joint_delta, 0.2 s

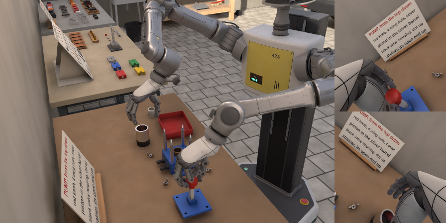R joints 117 52 -111 92 -97 64 -94, 681 -153 139, 0 0 -100, 93 -36 0, 71, tips 11 7 134, 25 94 136, 7 95 136, -12 95 131. L joints 98 58 -97 91 84 -43 39, 788 197 122, 0 0 -100, -93 37 0, 28, tips 15 -28 134, 26 -72 135, 7 -72 135, -11 -47 60. Torso joints 615. Camera 1304 718 785, -55 -66 -51, -75 66 -5

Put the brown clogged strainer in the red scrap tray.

R521457524469533530495499t500499500i500500500m500500500r500500500 L500500500500500500500485t503466487i497518494m499516494r500500500
